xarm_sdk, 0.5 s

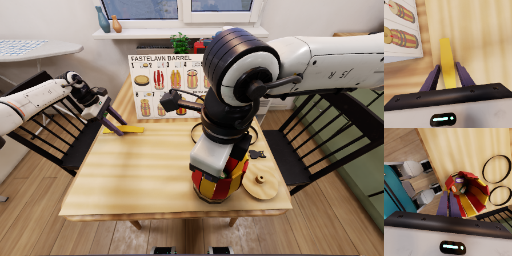R 293 -47 207, 0 0 -100, 88 -48 0, 5. L 595 329 27, 1 -34 -94, -100 -3 0, 52. Base. Head 0 49. Camera 148 0 538, 66 0 -75, 0 -100 0
right.set_servo_cartesian([292.8, -46.9, 207.5, -179.9, -0.1, 61.4])
right.set_gripper_position(32)
left.set_servo_cartesian([595.2, 329.1, 27.4, 179.9, -20.0, -88.5])
left.set_gripper_position(342)
base.move(0.0, 0.0, 0.0)
head.move(-0.1, 48.7)

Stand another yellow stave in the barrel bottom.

right.set_servo_cartesian([292.2, -46.9, 197.4, -179.8, -0.1, 61.4])
right.set_gripper_position(0)
left.set_servo_cartesian([595.2, 329.4, 27.5, 179.9, -20.0, -88.5])
base.move(-0.2, 0.0, 0.0)
head.move(-0.3, 48.7)
